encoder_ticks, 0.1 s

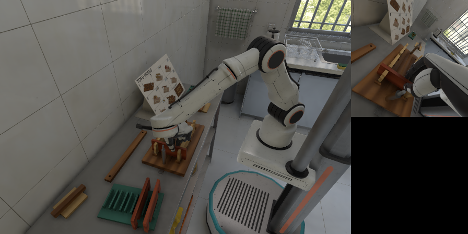R joints -52 30 94 -59 103 109, 457 320 92, -1 -3 -100, 18 -98 2, 6, tips 22 53 176, 34 80 178, 10 79 178, -14 61 80, -31 59 72. Torso joints 499. Base. Camera 114 884 799, 40 -67 -63, -86 -51 0
1456,2391,3112,1374,3216,3289,6,22,53,176,34,80,178,10,79,178,-14,61,80,-31,59,72,499,0,0,2048

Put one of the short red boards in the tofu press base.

1457,2391,3113,1374,3217,3289,0,22,55,175,34,79,177,10,78,177,-14,61,80,-30,59,73,499,0,0,2048
